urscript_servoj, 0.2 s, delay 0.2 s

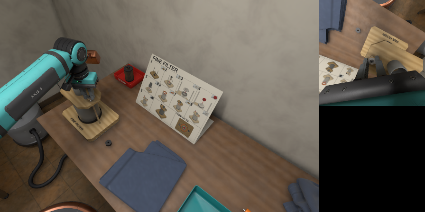R joints -11 -5 94 0 90 -17, 598 108 1061, 0 0 -100, -47 88 0, 19. Base. Camera 281 -432 1654, 56 33 -76, 52 -85 1
servoj([-0.1999, -0.0802, 1.6406, -0.0029, 1.5772, -0.2939])
rq_move(210)
set_base([0.000, 0.000, 0.0000])

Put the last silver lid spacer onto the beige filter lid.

servoj([-0.2010, -0.0822, 1.6760, -0.0030, 1.5442, -0.2927])
rq_move(255)
set_base([0.000, 0.000, -0.0001])
